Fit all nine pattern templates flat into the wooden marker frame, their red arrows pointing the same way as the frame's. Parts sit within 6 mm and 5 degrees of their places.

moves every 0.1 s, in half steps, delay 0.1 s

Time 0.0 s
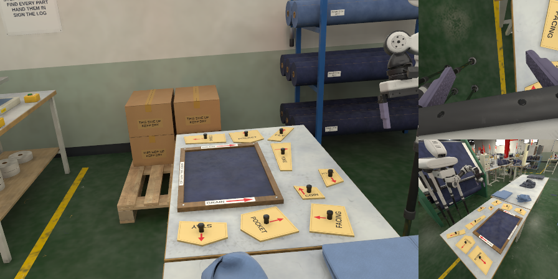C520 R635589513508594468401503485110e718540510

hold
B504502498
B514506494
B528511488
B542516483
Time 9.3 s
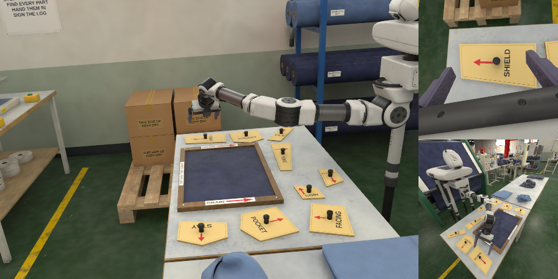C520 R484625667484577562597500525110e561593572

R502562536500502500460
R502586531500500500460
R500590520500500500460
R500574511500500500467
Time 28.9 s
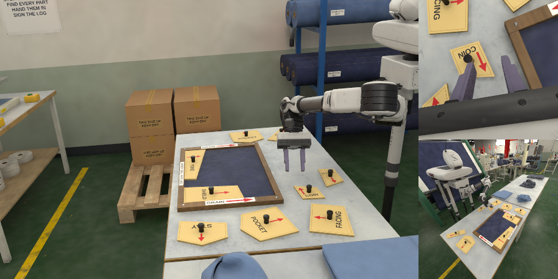C520 R564635541494577437400499509040e610565503

R544520473501486498500
R524520484
R509512493
hold
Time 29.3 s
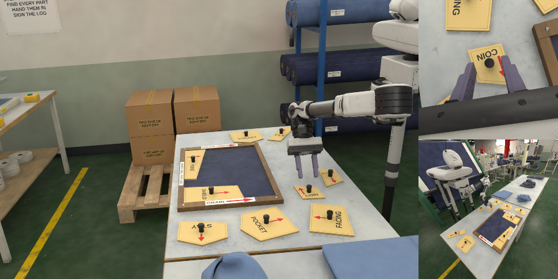C520 R572639536500578437400500501040e617566499

hold
R499514493
R499526487
R500536485
R500538485500500500460
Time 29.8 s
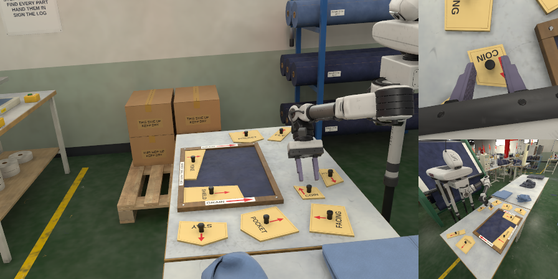C520 R572642535500578437400500501040e618568498

R500536489
R501528494
R500516500
hold
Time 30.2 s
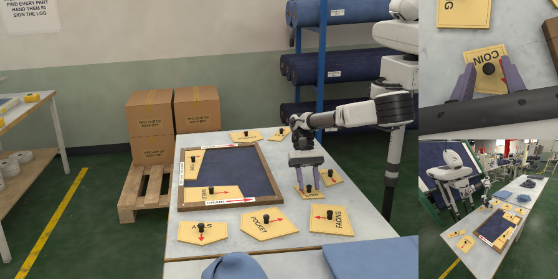C520 R572649532500578437400500501040e617571497

R500500500
hold
hold
hold
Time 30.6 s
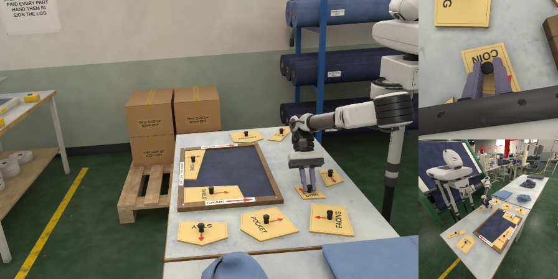C520 R572649532500578437400500501016e617572497

hold
R499480502
R496460505
R484440517500508500500
R468434534500518500500
